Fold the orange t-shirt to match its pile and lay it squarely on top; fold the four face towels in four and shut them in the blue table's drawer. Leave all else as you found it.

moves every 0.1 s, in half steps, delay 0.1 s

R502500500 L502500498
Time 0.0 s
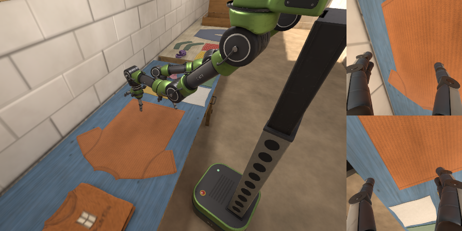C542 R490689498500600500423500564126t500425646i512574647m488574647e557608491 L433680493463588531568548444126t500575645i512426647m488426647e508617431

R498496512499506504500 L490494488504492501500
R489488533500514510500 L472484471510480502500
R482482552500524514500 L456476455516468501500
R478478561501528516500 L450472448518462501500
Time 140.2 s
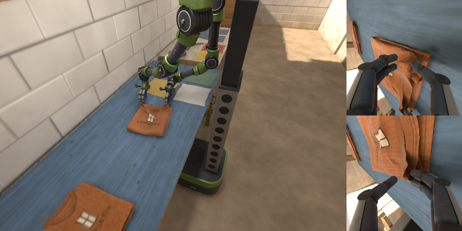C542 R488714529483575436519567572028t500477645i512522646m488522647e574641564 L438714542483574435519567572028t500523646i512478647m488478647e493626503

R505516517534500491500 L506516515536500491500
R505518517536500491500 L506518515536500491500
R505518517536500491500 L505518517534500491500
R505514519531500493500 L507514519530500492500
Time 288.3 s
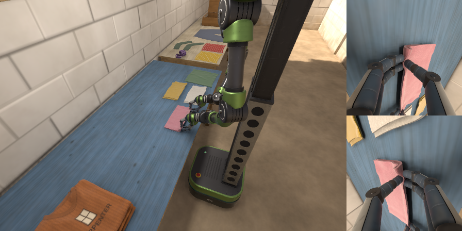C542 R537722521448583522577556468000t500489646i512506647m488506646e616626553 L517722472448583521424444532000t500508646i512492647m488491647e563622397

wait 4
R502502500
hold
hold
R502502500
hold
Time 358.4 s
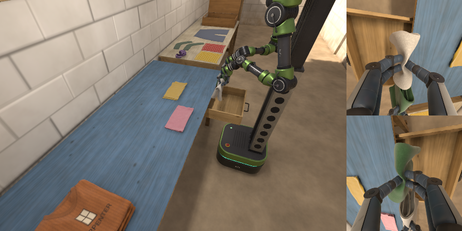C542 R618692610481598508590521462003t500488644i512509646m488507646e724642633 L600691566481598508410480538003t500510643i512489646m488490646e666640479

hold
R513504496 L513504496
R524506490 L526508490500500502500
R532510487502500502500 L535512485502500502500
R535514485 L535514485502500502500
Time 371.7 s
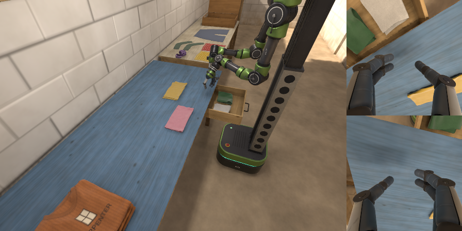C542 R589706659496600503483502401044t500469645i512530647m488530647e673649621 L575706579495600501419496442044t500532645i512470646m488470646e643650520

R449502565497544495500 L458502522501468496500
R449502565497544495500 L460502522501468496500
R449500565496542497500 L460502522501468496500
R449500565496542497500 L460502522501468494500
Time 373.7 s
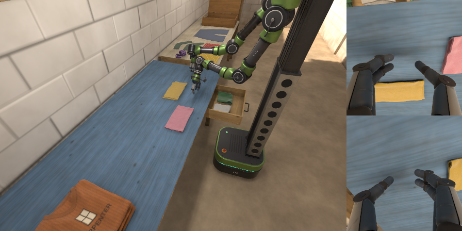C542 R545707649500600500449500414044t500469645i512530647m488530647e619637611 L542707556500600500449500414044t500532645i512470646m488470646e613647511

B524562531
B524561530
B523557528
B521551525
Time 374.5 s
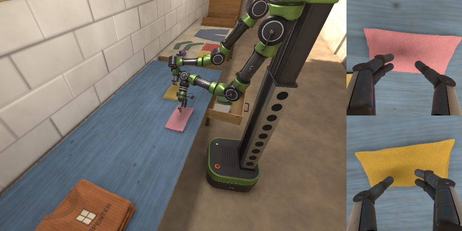C542 R506706596500600500461500408044t500469645i512530647m488530647e584637569 L515707504500600501461501408044t500532645i512470646m488470646e592647470

hold
hold
hold
hold
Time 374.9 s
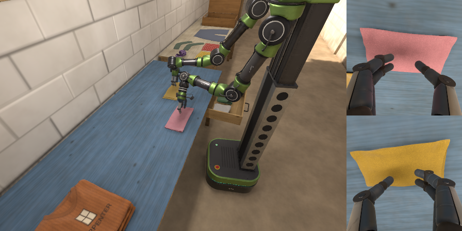C542 R506707596500600500462500408044t500469645i512530647m488530647e584637569 L515706504500600500461500408044t500532645i512470646m488470646e592647469

hold
R502520500 L497520495
R505540507 L495540495
R507554509 L493556495
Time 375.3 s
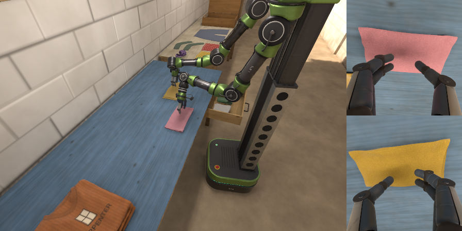C542 R506709596500600500462500408044t500469645i512530647m488530647e583637569 L515709503500600500461500408044t500532645i512470646m488470646e591646469

R503558509 L491560494
R503556507 L491560493
R503554507 L491556493
R505542505 L495542495
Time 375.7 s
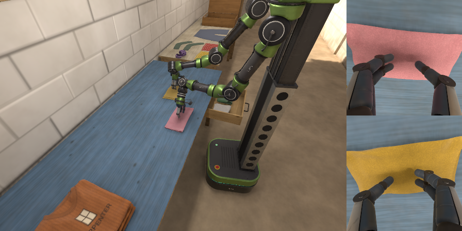C542 R506719598500600500462500408044t500469645i512530647m488530647e580635570 L513719502500600500461500408044t500532645i512470646m488470646e589646471

R502528502502500500500 L498528498
R502518500 L500518498
R502514498 L502514498
R502514498 L502514498
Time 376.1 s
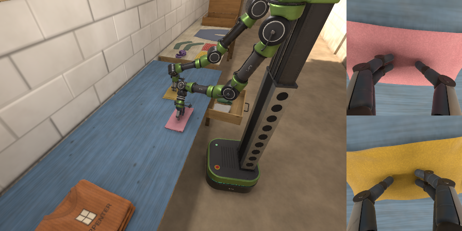C542 R506723598500600500462500408044t500469645i512530647m488530647e578633570 L512723502500600500461500408044t500532645i512470646m488470646e588645471

R500512498 L502514500
hold
Lt500500501
R502506500t500501500i500501500 Lt500499501i500500501
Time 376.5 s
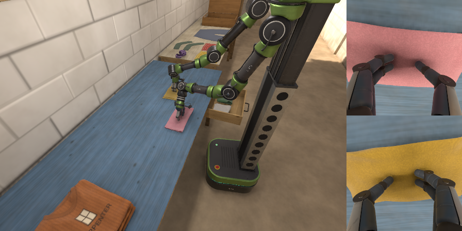C542 R506724598500600500462500408044t500468645i512529646m488530646e577632570 L512724502500600500461500408044t500531646i512470646m488470646e587645471

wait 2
Rt500504500i500497500m500496500 Lt500495500i500504500m500504500
Rt500505500i500496500 Lt500494500i500505500
Rm500496500 Lm500504500
Rt500505500i500496500m500496500 L502508498t500494500i500505500m500504500
Ri500496500m500496500 Lt500494500i500505500m500504500
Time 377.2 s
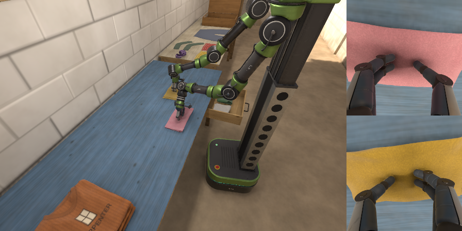C542 R506724598500600500462500408038t500472645i512527646m488527646e577632570 L512724502500600500461500408037t500527646i512473646m488473646e587645471

Rt500505500m500496500 Li500505500m500504500
Rt500505500i500496500m500496500 Lt500494499i500505500m500504500
Rm500496500 Lt500494499i500505500m500504500
Rt500505500i500496500m500496500 Lt500495500i500505500m500504501
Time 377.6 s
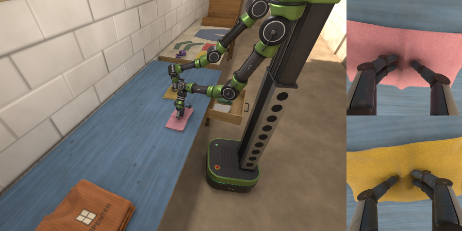C542 R506724598500600500462500408029t500477645i512524646m488524646e577632570 L512724502500600500461500408027t500521645i512478646m488477646e587645471

Rt500505500m500496500 Lt500496500
Rt500505500i500496500m500496500 Lt500496500i500504500m500504500
Rt500505500i500496501m500496501 Lt500495500i500505500m500505500
Rt500505500m500496501 Lm500505500
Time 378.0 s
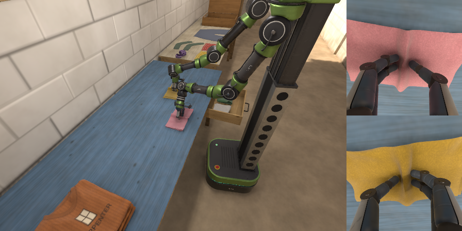C542 R506724598500600500462500408021t500482646i512520646m488521646e577632570 L512724502500600500461500408019t500517645i512482646m488480647e587645471

Rt500505500i500496500m500495500 Lt500495500i500505500m500505500
Rt500505500i500495500m500494500 Lt500495500i500505500m500505500
Rt500506500i500495500m500494500 Lt500495500i500505500m500505500
Rt500506500i500495500m500494500 Lt500500499i500505500m500506500
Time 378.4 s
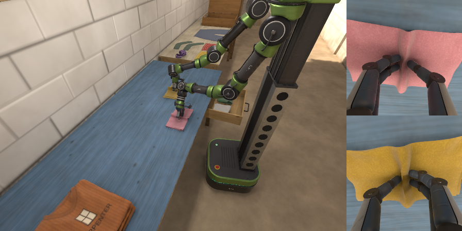C542 R506724598500600500462500408013t500486646i512516647m488516647e577632570 L512724502500600500461500408012t500514646i512485647m488484647e587645471

Rt500506500i500494500m500494500 Li500506499m500506499
Rt500502499m500493499 Lt500500499i500507499m500507499
Ri500493499m500495499 Lm500507499
Ri500492499m500498499 Lt500500501i500501499
Ri500495499m500498499 Lt500497499i500503499m500503499
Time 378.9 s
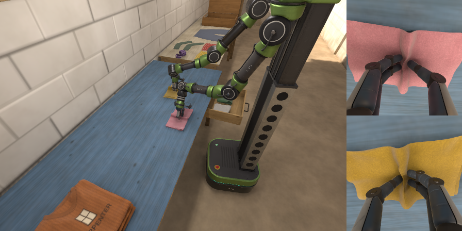C542 R506724598499600500462500408008t500488646i512512648m488514647e577632570 L512724502500600501461500408010t500516646i512488647m488488647e587645471

Rt500508497i500494497m500493497 Lt500491496i500508497m500507496
Rt500514494i500490495m500489496 Lt500485494i500512496m500512495
Rt500517492i500487494m500485494 Lt500485494i500513495m500513495
Lt500486494
Rm500486495
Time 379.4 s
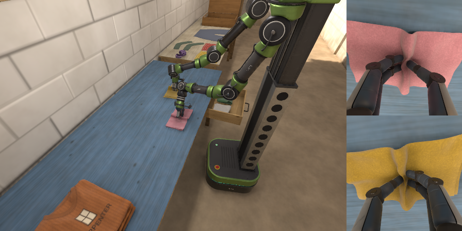C542 R506724598500600500462500408004t500491645i512512647m488512647e577632570 L512724502500600500461500408006t500513644i512490646m488490646e587645471

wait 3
R504488501 L502490498
R504470501 L502472498500502500500
R504454499500498500500 L502456498
R504446499 L502448498500504500500
R504446499 L504446499
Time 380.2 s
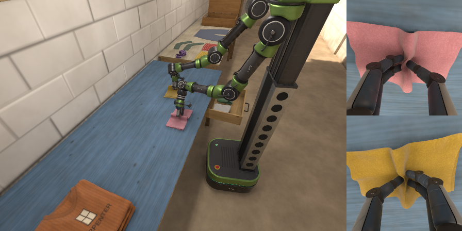C542 R506719598500600500462500407004t500491645i512511646m488512647e581636570 L512719502500600501461500408005t500513644i512491646m488491646e589646470

R502446498500498500500 L502446500500504500500
R500448500 L500446500500504500500
R500446500500498498500 L500446500
R502448500500498498500 L502446498498504500500
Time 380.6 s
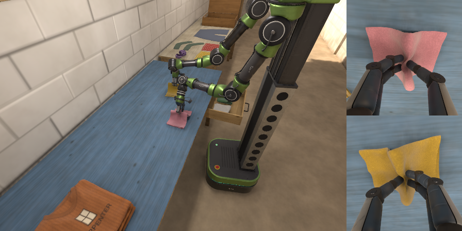C542 R506709598499600500463500407004t500491645i512511646m488512647e584637569 L512710502500600501458500409005t500513644i512491646m488491646e591646469

R502446498 L502448498498504500500
R502448498500498500500 L502448498500504500500
R502448498500496500500 L502448500500506500500
R509454495500486500500 L504454501500514500500
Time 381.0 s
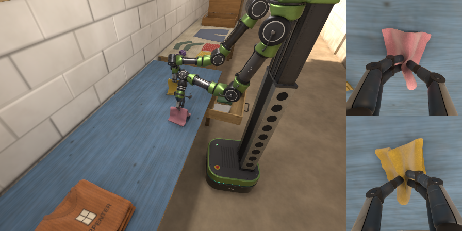C542 R506700598500600500464500407004t500491645i512511646m488512647e585638569 L512700502500600500456500410005t500513644i512491646m488491646e591647469

R518458491500478500500 L508460499500524500500
R524464488500470500500 L510464500500532500500
R525464486500468500500 L512464500500536500500
R525466486500466500500 L512466500500536500500
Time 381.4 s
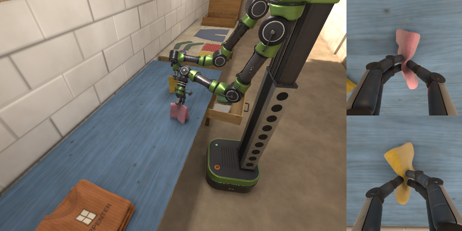C542 R509692597500600500477500403004t500491645i512511646m488512647e591641568 L513693502500600500444500417005t500513644i512491646m488491646e594647467

R525466486500466500500 L512466500500534500500
R525466486500466500500 L510466500500534500500
R522468487500468500500 L510468500500532500500
R516476490500478500500 L508478499500524500500
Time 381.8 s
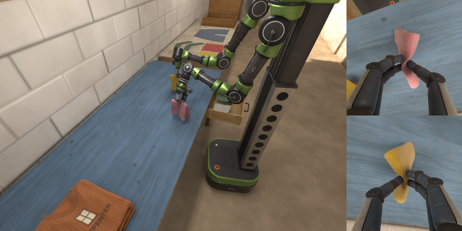C542 R513686594500600500497500400004t500491645i512511646m488512647e598644566 L515686502500600500428500430004t500512644i512491646m488491646e597648465

hold
R504498499
hold
hold
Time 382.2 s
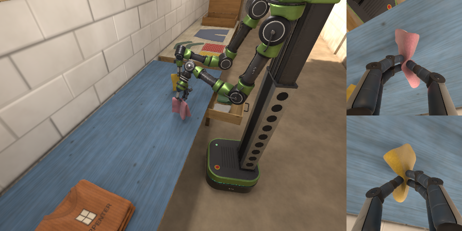C542 R514684593500600500504500400003t500491645i512511646m488512647e599645566 L515684502500600500423500436004t500512644i512491646m488491646e597648465

hold
hold
L504500499
R504500499
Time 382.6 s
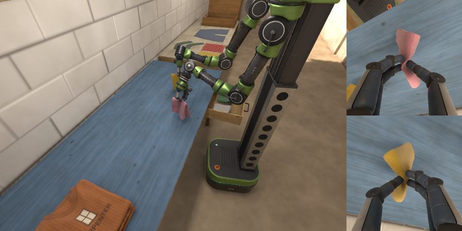C542 R514684594500600500504500400003t500491645i512511646m488512647e599645566 L515684502500600500423500436004t500512644i512491646m488491646e597648465

hold
hold
hold
hold
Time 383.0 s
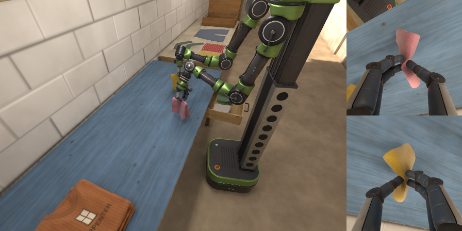C542 R514684593500600500504500400003t500491645i512511646m488512647e599645566 L516684502500600500423500436004t500512644i512491646m488491646e598648465

hold
hold
hold
hold
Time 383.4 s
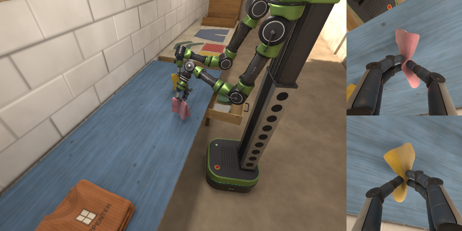C542 R514684593500600500504500400003t500491645i512511646m488512647e599645566 L516684502500600500423500436004t500512644i512491646m488491646e598648465

hold
hold
hold
R517500484502488502500 L516500499500508502500
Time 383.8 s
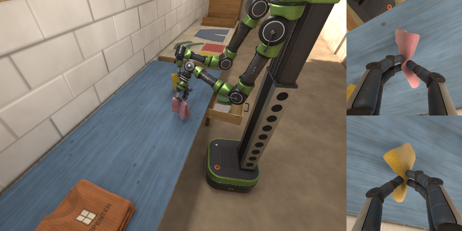C542 R514684593500600500504500400003t500491645i512511646m488512647e599645566 L516684502500600500423500436004t500512644i512491646m488491646e598648465

R533500469504476503500 L529500496499516504500
R545500456504468503500 L539500494499522506500
R550500455506466503500 L539500494499522506500
R548500455503466505500 L539502494499522506500
